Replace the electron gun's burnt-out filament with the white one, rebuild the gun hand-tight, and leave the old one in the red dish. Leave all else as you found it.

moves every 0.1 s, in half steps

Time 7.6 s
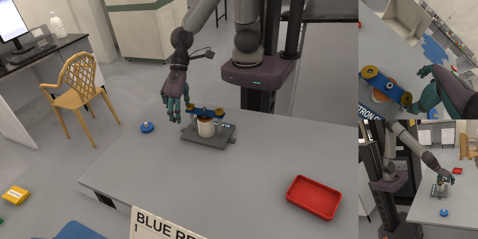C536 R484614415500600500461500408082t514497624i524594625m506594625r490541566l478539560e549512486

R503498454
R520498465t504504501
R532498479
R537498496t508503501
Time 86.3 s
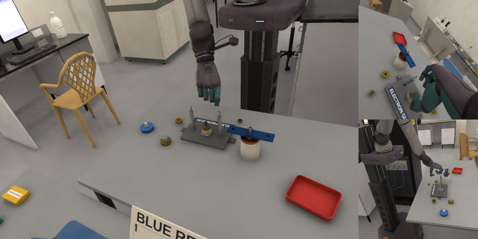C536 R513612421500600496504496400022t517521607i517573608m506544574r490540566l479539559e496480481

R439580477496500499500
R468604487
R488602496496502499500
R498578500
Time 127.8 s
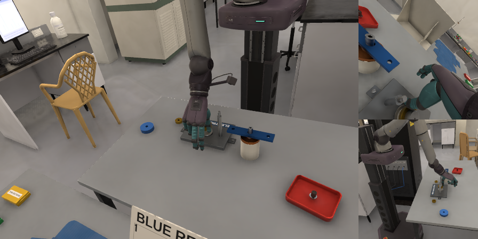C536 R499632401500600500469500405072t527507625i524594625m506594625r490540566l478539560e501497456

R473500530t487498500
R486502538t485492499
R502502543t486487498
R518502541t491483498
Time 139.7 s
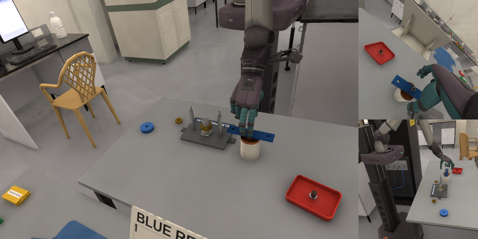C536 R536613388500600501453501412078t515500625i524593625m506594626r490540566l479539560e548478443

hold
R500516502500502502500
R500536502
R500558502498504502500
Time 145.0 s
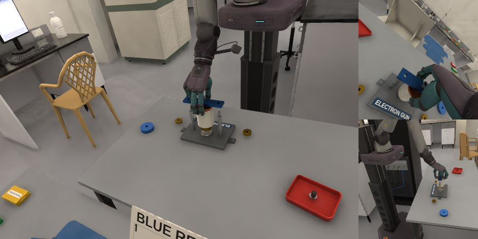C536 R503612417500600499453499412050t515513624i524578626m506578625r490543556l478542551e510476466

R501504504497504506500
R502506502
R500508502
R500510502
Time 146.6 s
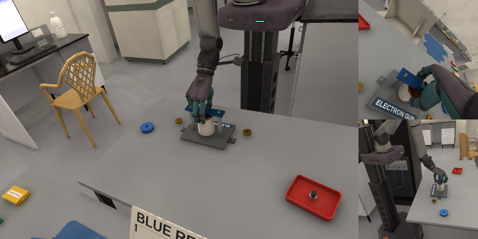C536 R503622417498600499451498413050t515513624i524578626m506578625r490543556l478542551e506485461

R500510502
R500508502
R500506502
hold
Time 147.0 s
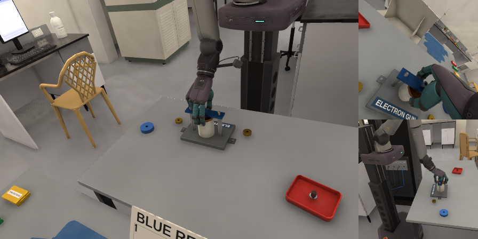C536 R503624416497600499451498413050t515513624i524578626m506578625r490543556l478542551e505487460

hold
Rt501527495i498486497m500487497
R501502504t500512499i499493499m500494499
Rt500499500i500501500m500501500
R501498504t500497500i500502500m500502500
R504488503500498500500t500496500i500504500m500504500
R506472501500494498500t500489500i500512500m500512500r500498502l500499501
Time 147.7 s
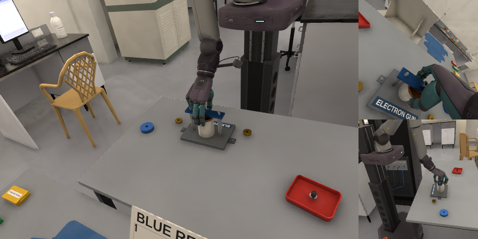C536 R503623417498600499451498413056t515510624i524581626m506581626r490543556l478542551e505487460

R522454499500490498500i500512500m500512500r500498506l501498505
R543440498500488498500t500494500i500507500m500507500r500500505l500498504
R576436495500486500500t501500500r500499503l501498504
R599440491500486500500r500500502l501498503
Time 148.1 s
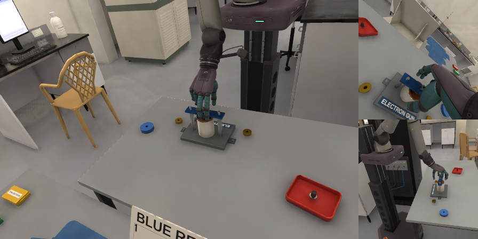C536 R509615416499600499457498410076t515501624i524592626m506592626r490541561l478540555e511478462

R617456487500486498500t500501500r500500502l501499503
R621478486500488498500r500500502
R611518489500488498500r500500502
R594558492500486500500r500500502l500500501
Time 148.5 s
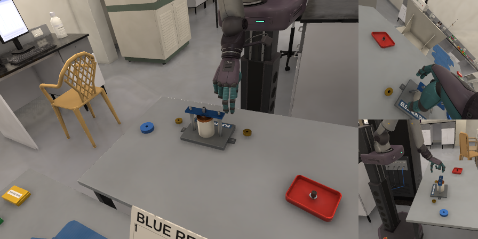C536 R527610414499600499463499407075t515502624i524592626m506592626r490541563l479538558e523474457

R567594496500486498500r500500502l500500501
R545610497500486498500
R526608500500488498500l500501501
R514594502500488500500e470602457
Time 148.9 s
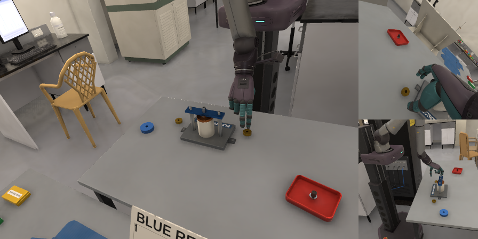C536 R539627412500600500472500404075t515502624i524592626m506592626r490541566l479539559e521491444

R505568505500488500500
R501546504500490500500
hold
R500510502
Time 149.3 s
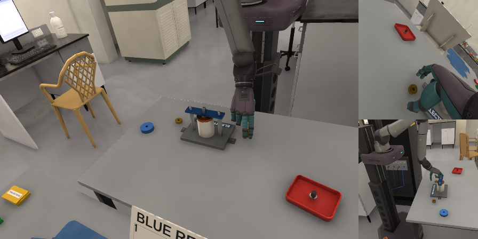C536 R539636412500600500477500403075t515502624i524592626m506592626r490541566l479539560e517501441

hold
hold
hold
R500508502t500505500i500496500m500495500
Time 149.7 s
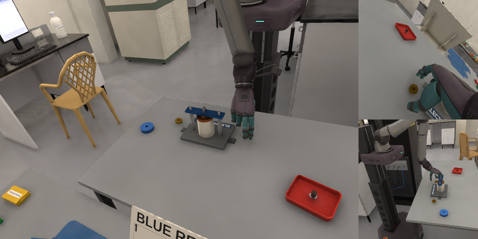C536 R539637412500600500478500403074t515502624i524592626m506591626r490541566l479539560e517502441

R498518502
R498522502t500505500
R498520502t500505500i500496500m500495500
Rm500495500
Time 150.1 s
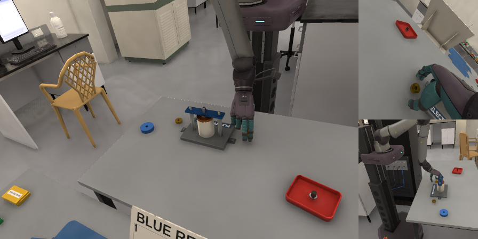C536 R539641412500600500478500403062t515509624i524586626m506585626r490541566l479539560e517505440

Rt500504500i500496500m500495500
R500500502t500504500i500496500m500494499
Rt500504500i500496500m500494499
Rt500504500i500495500m500494500
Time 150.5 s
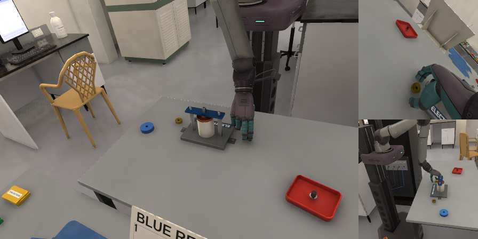C536 R539641412500600500478500403053t515513624i524582626m506578625r490541566l479539560e517506439

Rt500504500i500495500m500495500
Rt500504500i500495500m500495500
Rt500504500i500494500m500495500
Rt500504500i500494500m500495500
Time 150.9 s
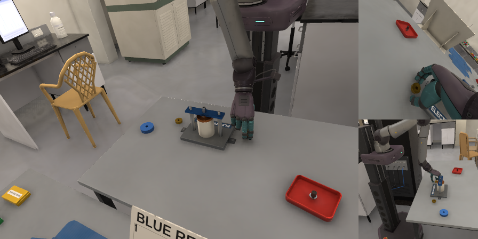C536 R539641412500600500478500403040t515518624i524574626m506571625r490541566l479539560e517506439

Rt500504500i500494500m500495500
Rt500504500i500494500m500495500
Rt500504500i500494500m500495500
Rt500505500i500494500m500495500
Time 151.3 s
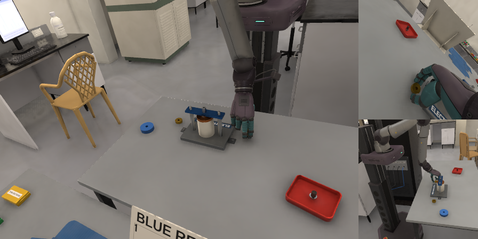C536 R539641412500600500478500403028t515523624i524567626m506565625r490541566l479539560e517506439

Rt500505500i500493500m500495500
Rt500502500i500493500m500495500
Rt500499500i500493500m500500499
Rt500507499i499497499m500497499
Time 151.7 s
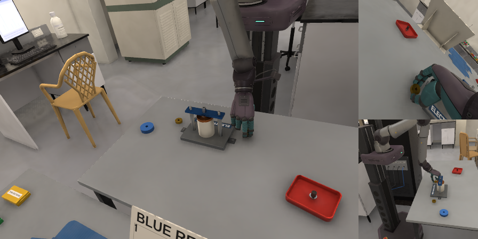C536 R539641412500600500478500403025t515522625i524561626m506562626r490541566l479539560e517506439

R500498502t501514497i499497498m500496498r500500498l500500498
R500492502t502515497r500500497l501500497
R500482502500498500500t502512497i499496498m500495498
R498460502500490500500i499494498r500500497l501501497
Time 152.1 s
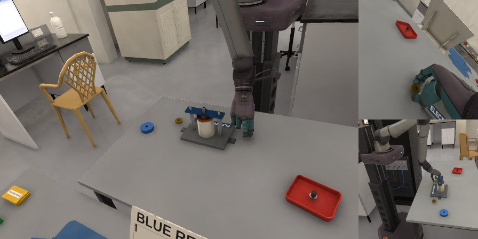C536 R539640412500600500478500402023t516525624i524563626m507563625r490541563l479539557e517505440

R496438501500480500500t501510498r500500497
R488412502500472500500t500511498l500500498
R476392500500470500500r500500497l500500498
R460384500500468498500t501513497m499493497l500500498
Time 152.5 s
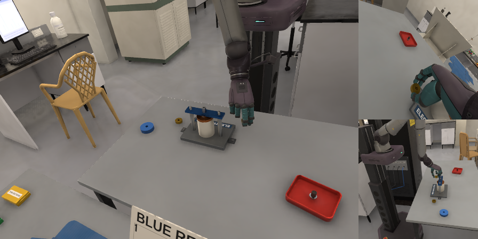C536 R537625412500600500493500400023t515525625i524562625m507563625r490541559l479540554e516491447

R443386499500468498500t501514497i498493498r500501497l500501498
R424398496500468498500t502515496m499492497l500501498
R411416497500468500500
R410446496500468500500r499501499l500501499
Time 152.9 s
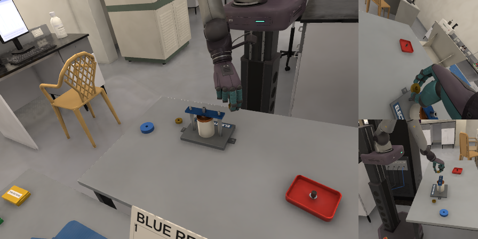C536 R525609411501600500512500401022t516525624i524563626m506562625r490541557l478541552e506477469

R417474498500468500500i499492498r499501499l500501499
R442500497500472500500
R466512499498478500500
hold
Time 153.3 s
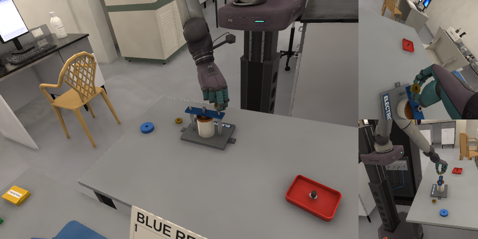C536 R515609410500600500528500404022t516525624i524562626m506562625r490542556l478542551e490486487

R500508502498494500500
R502502500t500514496r500501499
hold
hold
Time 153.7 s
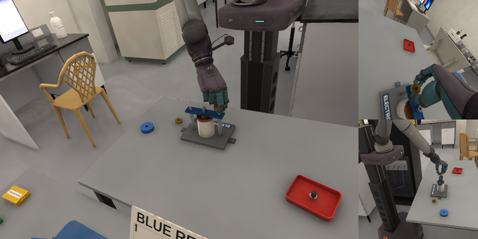C536 R515609410500600500529500404022t515525624i524562626m506562625r490543556l478542551e488489488

hold
R502498502
hold
R504498503
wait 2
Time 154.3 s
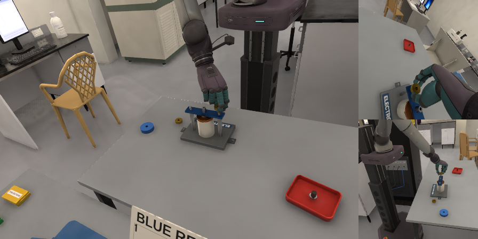C536 R515609410501600500529500404022t515525624i524562626m506562625r490543556l478542551e488488488

hold
R500500500
R500504498502500502500
R500512498
R502516500
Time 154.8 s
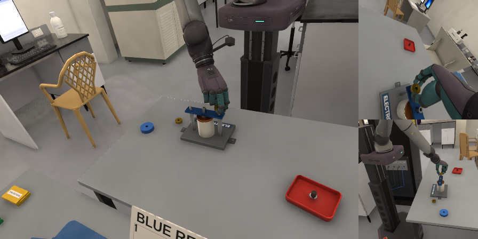C536 R515611410500600501529501404022t515525624i524562626m506562625r490543556l478542551e489488486

R502516502
R502510502
hold
R502502502500504500500
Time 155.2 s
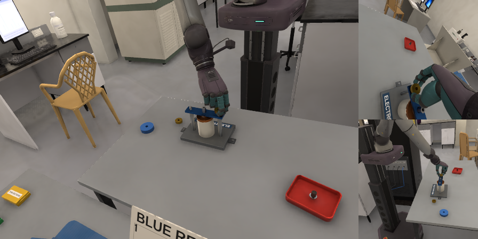C536 R515612410500600501529501404022t515525624i524562626m506562625r490543556l478542551e488489485

R502502502500528500500
R502502502500554500500
R500500500500576500500e630426376
R498498502500586502500
